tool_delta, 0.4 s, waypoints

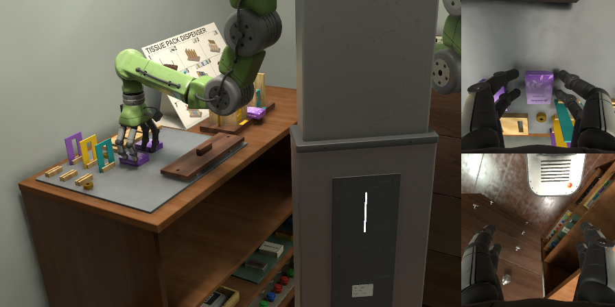R 370 523 1437, 0 100 0, -100 0 -2, 126, tips 18 -74 147, 18 74 147, -18 74 147, -18 -74 147. L -302 627 1451, -4 100 3, -53 0 -84, 60, tips 18 38 147, 18 -38 147, -18 -38 147, -18 38 147. Base. Camera 672, -3 41 91, 100 7 0

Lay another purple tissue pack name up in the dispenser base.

R500500500 L500502520500500498501t500500500i500500500m500500500r500500500 B500500500
